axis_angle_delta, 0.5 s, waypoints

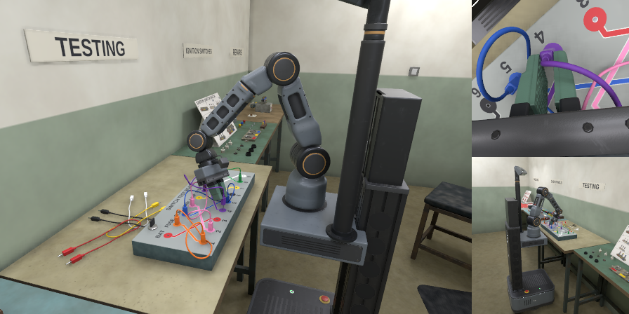R 321 172 97, -44 23 -87, 46 89 0, 11. Base. Camera 35 958 532, 27 -90 -34, -96 -29 2

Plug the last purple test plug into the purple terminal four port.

position: 0.2 0.0 -1.2; rotation: -0.01 0.11 0.99 0.2; gripper: 0.0
base: 0.0 0.0 0.0
